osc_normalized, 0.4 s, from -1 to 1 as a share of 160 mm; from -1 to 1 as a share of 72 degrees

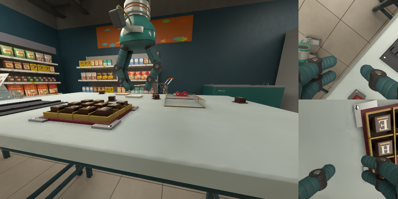R 448 -22 85, 0 1 -100, 46 89 1, 35, tips 0 -27 145, 12 26 146, -12 26 146. L 381 362 133, 0 1 -100, 97 26 0, 32, tips 0 25 145, 12 -24 147, -12 -24 146. Base. Head -8 10. Camera 185 -13 92, 98 -14 -17, -14 -99 0

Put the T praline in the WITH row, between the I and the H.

[0.180, -0.715, 0.004, 0.003, -0.003, -0.250, 0.44, 0.000, 0.000, 0.000, 0.000, 0.000, 0.000, 0.000, 0.000, 0.000, 0.000, 0.000, 0.000, 0.000, 0.000, 0.000, 0.49, 0.000, 0.000, 0.000, 0.000, 0.000, 0.000, 0.000, 0.000, 0.000, 0.000, 0.000, 0.000, 0.000, 0.000]
